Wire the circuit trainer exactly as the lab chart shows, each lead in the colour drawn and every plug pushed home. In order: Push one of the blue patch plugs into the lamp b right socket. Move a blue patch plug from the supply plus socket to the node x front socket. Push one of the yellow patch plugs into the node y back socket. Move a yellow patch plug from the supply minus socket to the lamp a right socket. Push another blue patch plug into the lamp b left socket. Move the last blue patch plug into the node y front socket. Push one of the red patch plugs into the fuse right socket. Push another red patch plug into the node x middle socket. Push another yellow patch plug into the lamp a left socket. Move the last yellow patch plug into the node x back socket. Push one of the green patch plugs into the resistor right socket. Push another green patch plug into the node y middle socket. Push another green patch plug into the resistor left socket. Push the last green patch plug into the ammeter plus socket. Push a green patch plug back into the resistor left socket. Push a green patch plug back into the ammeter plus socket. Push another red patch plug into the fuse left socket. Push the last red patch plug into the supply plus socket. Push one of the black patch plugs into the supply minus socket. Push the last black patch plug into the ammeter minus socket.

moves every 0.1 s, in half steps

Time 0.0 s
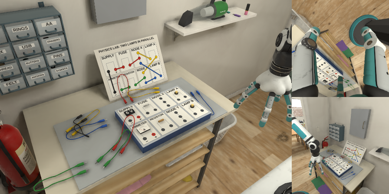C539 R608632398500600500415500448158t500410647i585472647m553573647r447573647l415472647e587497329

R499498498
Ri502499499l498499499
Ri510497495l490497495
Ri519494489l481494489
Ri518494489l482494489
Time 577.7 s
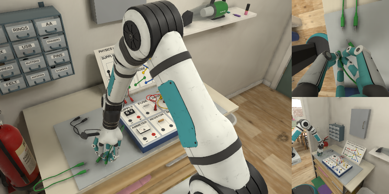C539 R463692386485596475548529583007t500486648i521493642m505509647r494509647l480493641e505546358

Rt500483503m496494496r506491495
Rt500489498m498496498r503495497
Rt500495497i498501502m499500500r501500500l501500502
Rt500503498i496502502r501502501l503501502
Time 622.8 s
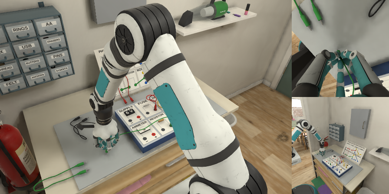C539 R461692401498600498577503564013t500486647i513496647m508512647r492512646l486496647e502547356

Rm500499500
hold
hold
Rt500508499i493503499m495494499r504493499l508502499
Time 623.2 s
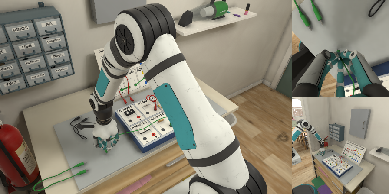C539 R461692401498600498577503564012t500486647i513496647m508511647r492512646l487496647e502547356

hold
Rm495493498r504493499
Ri495501498r504493497l505501498
Rm495492495r506491495l507502496
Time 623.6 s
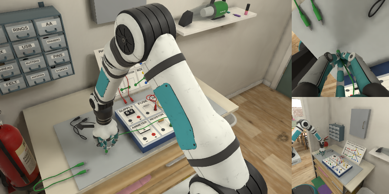C539 R461692401498600498577503564004t500490648i510498647m506508648r495508647l491497647e502547356

Rt500505497m493489493r507489494l510503494
Rt500508495i494500497m491488491r507488493l512504492
Rt500512492i490501495m489487490r508487491l513505491
Rt500515490i487503493l514507490
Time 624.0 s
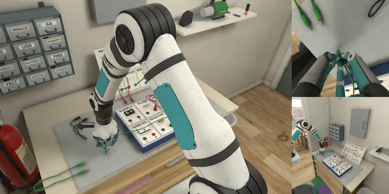C539 R461692400498600498577503564002t500490647i510497647m506507647r495506647l492497646e502547356

Rt500518488i485504491m487488490r507489492l515508489
hold
hold
hold
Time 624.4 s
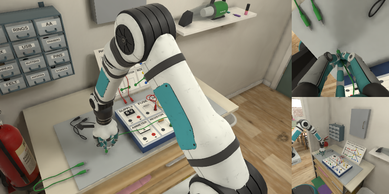C539 R461692400498600498577503564001t500492646i509498647m505508648r495507647l492498646e502547356

R509472504500504500500
R519442509500508500500
R528416513500514500500
R537408515500518500500
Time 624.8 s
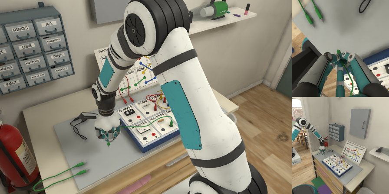C539 R465679403498600498581503558001t500492646i509498647m505508648r495507647l492498646e507541352

R547406518500524500500
R555410520499528498500
R564416522499530498500
R573422523499532498500
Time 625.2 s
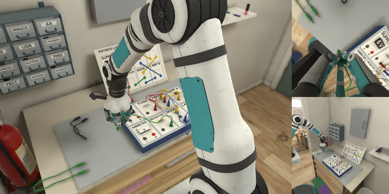C539 R477660407497600499592503540001t500492646i509498647m505508648r495507647l492498646e519531344

R579428524499534498500
R582432525499536498500
R584434525499538498500
R584434525499538498500
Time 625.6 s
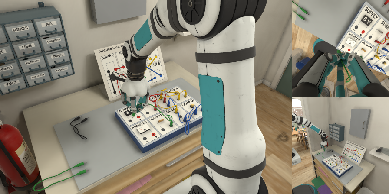C539 R494646412498600499599503514001t500492646i509498647m505508648r495507647l492498646e529526337

R584438527499538498500
R587444530499540496500
R589456538499540496500
R591468545499540498500
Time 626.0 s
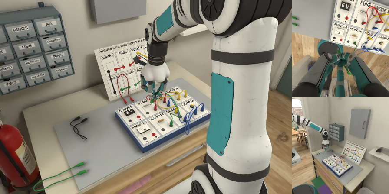C539 R513635420498600499599501484001t500492646i509498647m505508648r495507647l492498646e536523334

R592486554499540498500
R589500560499540498500
R588508563501538498500
R586512563501536498500
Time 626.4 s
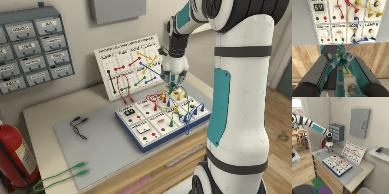C539 R532635433499600499590501456001t500492646i509498647m505508648r495507647l492498646e540526342

R583520560501534498500
R578534557501534498500
R560558546502532499500
R540582531502528499500
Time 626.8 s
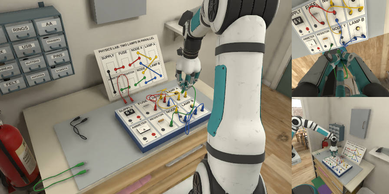C539 R546645444499600499577500436001t500492646i509498647m505508648r495507647l492498646e544532354

R519596517501524498500
R504598507501522498500
R499588502502518499500
R499574498502512499500
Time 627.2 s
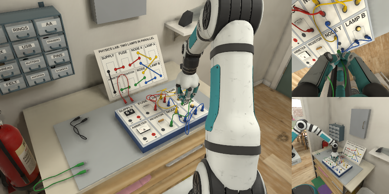C539 R548665447500600499566500425001t500492646i509498647m505508648r495507647l492498646e545540365

R501558498
R499542498
R499522498
hold
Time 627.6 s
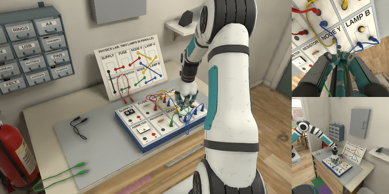C539 R548673447500600500565500424001t500492646i509498647m505508648r495507647l492498646e545544369

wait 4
R499498498
hold
hold
R501506498
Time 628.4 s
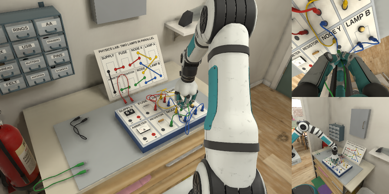C539 R548673447500600500565500424001t500492646i509498647m505508648r495507647l492498646e545544369

R503516497
R505524496
R505524495
R503516495
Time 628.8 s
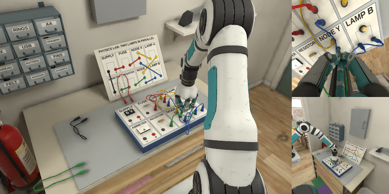C539 R549678446500600500565500424001t500492646i509498647m505508648r495507647l492498646e546546371

hold
hold
hold
hold
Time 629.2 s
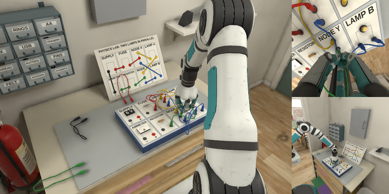C539 R549679446500600500565500424001t500492646i509498647m505508648r495507647l492498646e546547371

hold
hold
hold
hold
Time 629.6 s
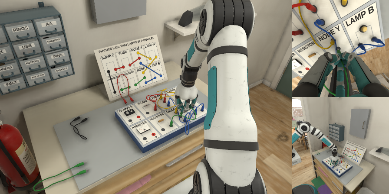C539 R549679446500600500565500424001t500492646i509498647m505508648r495507647l492498646e546547371

hold
hold
hold
hold
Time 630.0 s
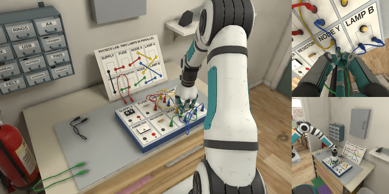C539 R549679446500600500565500424001t500492646i509498647m505508648r495507647l492498646e546547371

hold
hold
hold
hold
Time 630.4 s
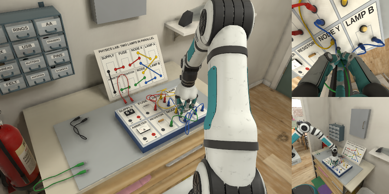C539 R549679446500600500565500424001t500492646i509498647m505508648r495507647l492498646e546547371

hold
hold
hold
hold
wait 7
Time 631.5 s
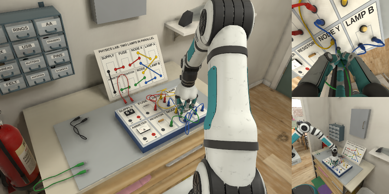C539 R549679446500600500565500424001t500492646i509498647m505508648r495507647l492498646e546547371

R501502498
R501504496
R501504496
R501502496
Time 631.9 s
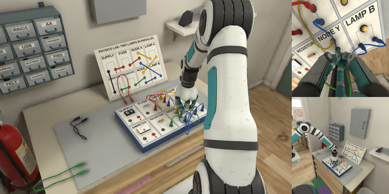C539 R549680446500600500565500424001t500492646i509498647m505508648r495507647l492498646e546547372

R501502496
R501502496
R501502496
R501502496
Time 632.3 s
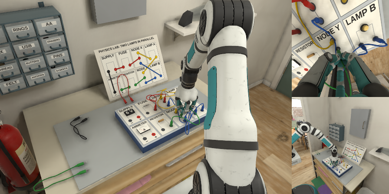C539 R549681445500600500565500424001t500492646i509498647m505508648r495507647l492498646e546547372

R501502496
R499502498
R494502502
R491502505
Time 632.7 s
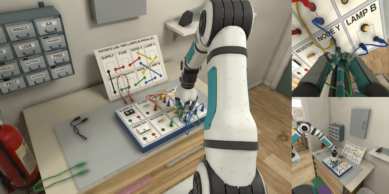C539 R548681445500600500565500424001t500492646i509498647m505508648r495507647l492498646e546547372

R488502508
R488502508
R493502504
hold
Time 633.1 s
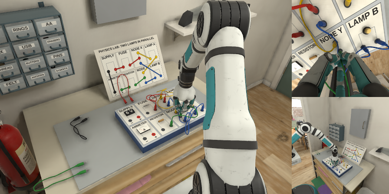C539 R547681447500600500565499424001t500492646i509498647m505508648r495507647l492498646e545548373

hold
hold
hold
hold
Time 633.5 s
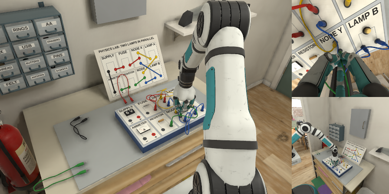C539 R547681447500600500565499424001t500492646i509498647m505508648r495507647l492498646e545548373

hold
hold
R498504499
R498510499
R498514499t500502500i496500498m498496497r502497497l503500499
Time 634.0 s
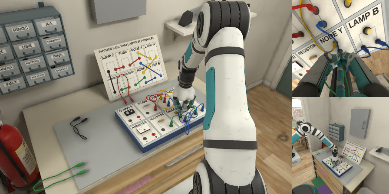C539 R546682447500600500565499424001t500492646i509498647m505508648r495507647l492498646e545549373

R499514498t500503500i494501497m497494496r503496496l504500498
R499516498t500505499i491501495m497493495r504495495l506500497
R499518496t500508497i488501493m496491494r506492494l509501495
R499520496t500510494i486502491m494489492r508491493l511502494
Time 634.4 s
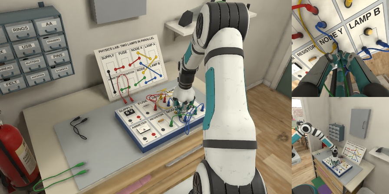C539 R546683447500600500565500424002t500491648i509498647m505508647r494507646l492497647e545550374

R499518498t500511492i484503490m493487491r509489492l513504492
R499518498
R499520496
R498522494t500503499i497501499m498497499r502497499l503501499
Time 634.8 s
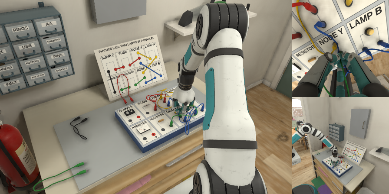C539 R546684447500600500565500424001t500492646i508498646m505507646r495507646l492497646e545550375

R500522494t500505498i495501498m496495498r504495498l505502498
R503524495t500507497i493502497m495493498r505493498l507503496
R503524497t500509495i490502495m494492496r506493497l509504495
R501524498t500511494i488503494m493490495r507491496l512505493
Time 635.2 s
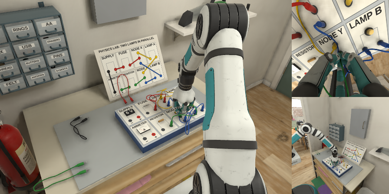C539 R546684447500600501565500424002t500492647i508498647m505508648r494507648l491497647e545550375

R499526498t500513492i486503492m492488492r509489493l514506491
R499526496
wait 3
Rt500489500i508498501m505506501r495506501l492498501
hold
Rt500489499i508498501m505507501l492498501
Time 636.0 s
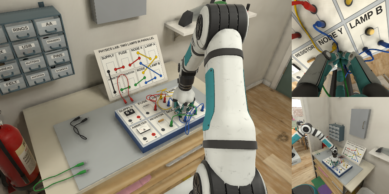C539 R546685447500600500565500424010t500486646i512497647m507510647r492510648l488496646e545551375

Rt500488498i508497500m504507500r496507500l492498500
Rt500487499i508497500m504507500r495507500l492497500
Rt500484501m503505501r497505501
Rt500479505m502502501
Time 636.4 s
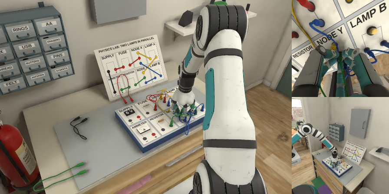C539 R547687446500600500565500424026t500480641i521494647m512518648r487517649l479494647e545551375

Rt500478508i501500500r500500501l499499500
Rt500484509m500499500
Rt500496506
Rt500505504
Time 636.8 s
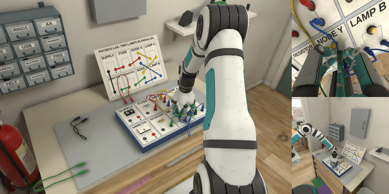C539 R547686446499600501565501424032t500472647i522493647m512518649r487518650l478493647e545551375

Rt500508503
Rt500508502
Rt500505500
Rt500499497
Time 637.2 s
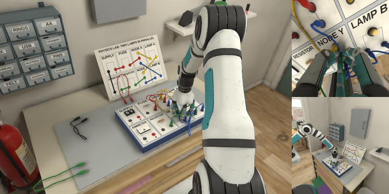C539 R546687447500600500566500425025t500482649i522493647m512517649r487517650l478493647e545551376

Rt500489498
R501486498500500500500t500489498
R502462499t500489497
R501446502t500489497
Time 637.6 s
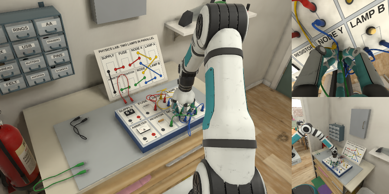C539 R546684447500600500566500425030t500474645i522493647m512517648r487517650l478493647e545550374

R500442500t500498500r500500499
R499442498t500503503i500499500m501501499r499501498l499500500
R499442498t500506503i501499500r499502498
R499436498t500505502m502502499
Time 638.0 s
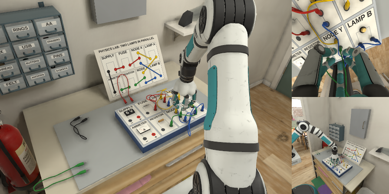C539 R546672447500600500566500425031t500473646i522493647m513518648r487518648l478493647e545544369

R500428500r499502499
R502422499
R501420498
R501418498m500501499
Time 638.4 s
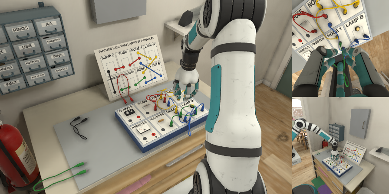C539 R546656447500600500566500425032t500475647i523493647m514519647r486519647l477493647e545538361

R499418498i500500499
R499436498
R499468498
hold
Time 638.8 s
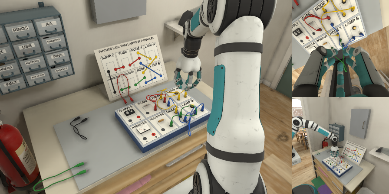C539 R546643447500600500566500425033t500475647i523493646m514520646r486520647l477493647e544534356

hold
hold
R494498493t500501493i563479500m501501486r499501486l437479500
R484496488t500498487i585472487l415472487
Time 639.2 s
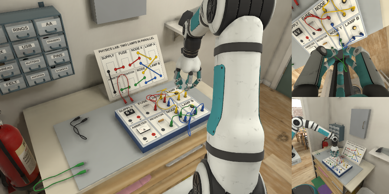C539 R546643447500600500566500425031t500476646i532490650m514519644r486519644l468490651e544534356

R480496487r498502488
R480496487l460487480
R482496486i513496491l487496490
R482496486t500501498i509497493
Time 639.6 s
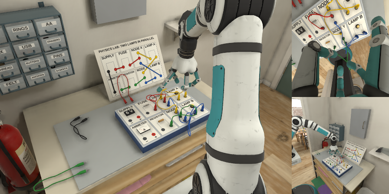C539 R541643444500600500566500425035t500474634i606465635m515521632r485521632l395466636e543532354

Rt500500499l496499496
R497498497
Rl495498496
hold
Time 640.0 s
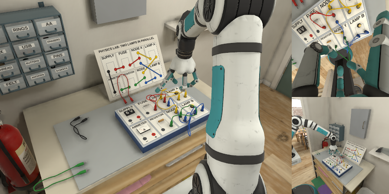C539 R540643443500600500566500425036t500474633i613463629m515521632r485521632l395466636e542532353

Rt500500499i504499495l494498495
Ri496502504l509503507
Ri484505513
Ri486505511l516505511
